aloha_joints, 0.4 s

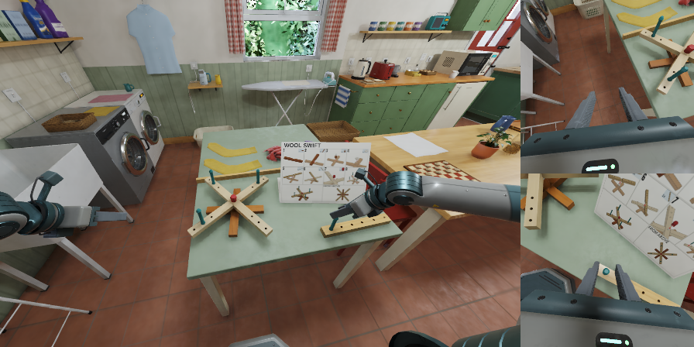R joints 89 83 -107 133 -118 54 35, 490 -379 137, 42 18 -89, 39 -92 0, 38. L joints 22 68 -14 134 -121 82 39, 543 391 221, 58 -9 -81, -14 -99 1, 56. Torso joints 724. Base. Head -10 40. Camera 137 -15 679, 75 -13 -65, -17 -98 0
[0.386, 1.195, -0.248, 2.346, -2.116, 1.436, 0.680, 0.44, 1.561, 1.455, -1.869, 2.329, -2.063, 0.940, 0.616, 0.30, 0.724, 0.000, 0.000, 0.000, -0.174, 0.699]

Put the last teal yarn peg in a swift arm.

[0.386, 1.195, -0.248, 2.347, -2.116, 1.436, 0.680, 0.44, 1.403, 1.400, -1.922, 2.259, -2.267, 0.805, 0.711, 0.30, 0.724, 0.000, 0.000, 0.000, -0.175, 0.698]
